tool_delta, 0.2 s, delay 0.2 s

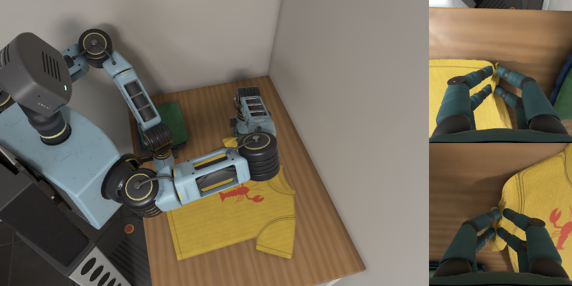R 110 975 704, 0 100 0, 26 0 -97, 0, tips 18 -5 131, 19 10 131, -19 0 129, -19 -16 129. L -160 996 567, -1 100 0, -26 0 97, 0, tips 19 -2 129, 19 -17 129, -19 -20 129, -19 -4 128. Base. Camera 1033, 0 82 57, 100 -1 0

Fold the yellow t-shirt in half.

R501512451500500500501t500538469i500450450m500459454r500547461 L498500470500500500500t500471474i500547462m500547464r500462456 B500500500
